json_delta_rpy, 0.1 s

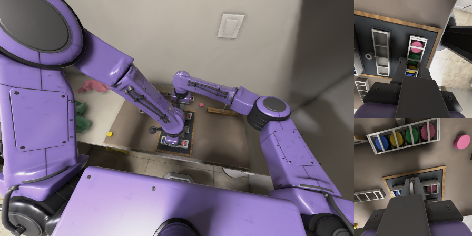R 523 51 59, 0 0 -100, -3 -100 0, 12. L 319 54 58, 0 0 -100, -100 2 0, 35. Base. Head 9 59. Camera 117 10 628, 51 8 -86, 15 -99 0

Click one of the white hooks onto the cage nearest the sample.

{"right": {"position": {"x": 0.0, "y": 0.0, "z": -3.0}, "grip": 0.00}, "left": {"position": {"x": 0.0, "y": 0.0, "z": -0.5}, "grip": 0.31}}
